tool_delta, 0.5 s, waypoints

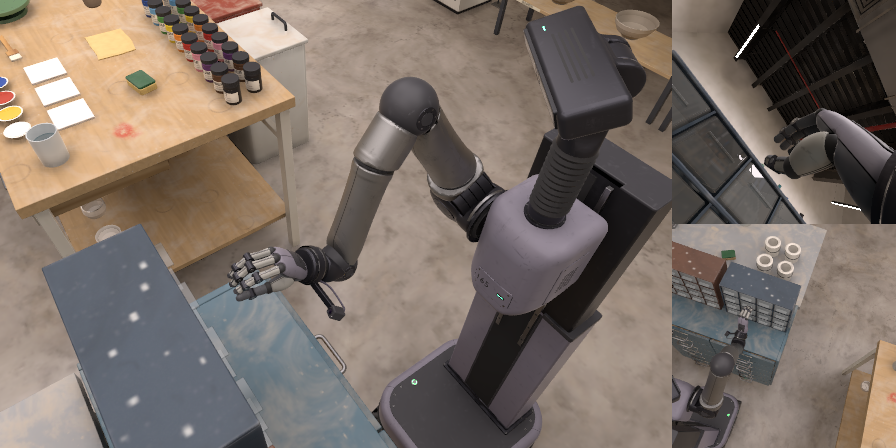R -140 655 424, -86 8 -51, -1 -99 -13, 19, tips 13 24 105, 18 55 105, 3 55 105, -10 56 102. Camera 1848, 0 76 65, 100 0 0

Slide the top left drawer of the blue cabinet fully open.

R646490506518521509500t500500500i500499500m500500500
